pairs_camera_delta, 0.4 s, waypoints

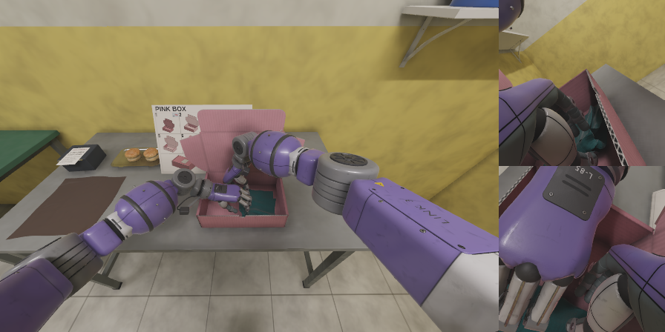R -32 98 663, 38 70 60, -91 17 38, 29, tips 15 25 124, 21 69 125, 4 69 125, -12 70 122. L -32 156 607, 40 64 65, -92 29 27, 29, tips 15 -25 124, 21 -69 126, 4 -69 125, -13 -70 122. Base. Head 0 45. Camera 580, 0 -71 -71

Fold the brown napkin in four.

R: position x=-17 y=-50 z=-50 rotation rx=+2.1 ry=-7.8 rz=+7.6 grip=+1 thumb thumb_x=+0 thumb_y=+0 thumb_z=+0 index index_x=+0 index_y=+0 index_z=+0 middle middle_x=+0 middle_y=+0 middle_z=+0 ring ring_x=+0 ring_y=+0 ring_z=+0 | L: position x=-16 y=-50 z=-50 rotation rx=-0.4 ry=-7.9 rz=+7.9 grip=+1 thumb thumb_x=+0 thumb_y=+0 thumb_z=+0 index index_x=+0 index_y=+0 index_z=+0 middle middle_x=+0 middle_y=+0 middle_z=+0 ring ring_x=+0 ring_y=+0 ring_z=+0
